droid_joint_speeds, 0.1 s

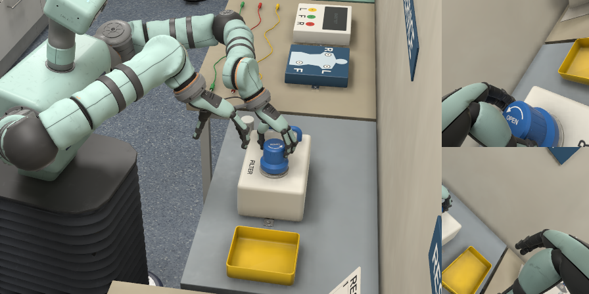R joints 132 73 -83 104 -116 95 -153, 540 -163 335, 0 0 -100, 100 9 0, 81, tips 13 -10 103, 18 89 104, 3 90 105. L joints 101 49 -68 99 91 -93 93, 597 57 161, 0 0 -100, -99 16 0, 47, tips 12 -9 104, 18 -70 105, 3 -69 105. Torso joints 159. Base. Camera 895 -1145 1091, -27 75 -60, 95 33 -2

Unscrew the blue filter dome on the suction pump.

[0.00, 0.00, 0.00, 0.00, 0.00, 0.00, 0.00, 0.00, 0.000, 0.000, 0.000, 0.000, 0.000, 0.000, 0.000, 0.000, 0.000, 0.68, -0.53, -0.78, -0.52, 0.93, -1.21, 2.59, 0.60, 0.002, -0.025, -0.005, -0.005, 0.015, -0.005, 0.000, 0.000, 0.000, 0.000, 0.000, 0.000, 0.00]
